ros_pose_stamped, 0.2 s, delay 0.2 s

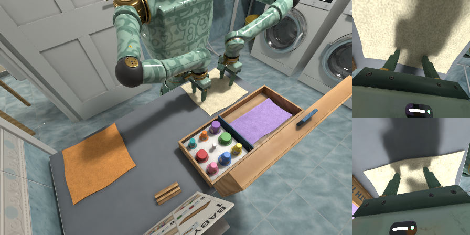R 355 -100 824, 1 1 -100, -100 0 -1, 61. L 360 81 823, 0 0 -100, -100 0 0, 59. Base. Camera 789 -468 1422, -52 27 -81, 56 83 -8
right_pose: {position: {x: 0.3545, y: -0.1001, z: 0.8237}, orientation: {x: -0.707, y: 0.708, z: -0.001, w: 0.006}}
right_gripper: {position: 0.0614}
left_pose: {position: {x: 0.3601, y: 0.0806, z: 0.8230}, orientation: {x: -0.708, y: 0.706, z: 0.001, w: 0.002}}
left_gripper: {position: 0.0588}
base: {forward: 0.0000, left: 0.0000, turn_left: 0.000}

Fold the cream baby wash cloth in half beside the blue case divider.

right_pose: {position: {x: 0.3537, y: -0.1005, z: 0.8182}, orientation: {x: -0.706, y: 0.708, z: -0.001, w: 0.005}}
left_pose: {position: {x: 0.3597, y: 0.0809, z: 0.8175}, orientation: {x: -0.708, y: 0.706, z: -0.001, w: 0.002}}
base: {forward: 0.0000, left: 0.0001, turn_left: 0.000}
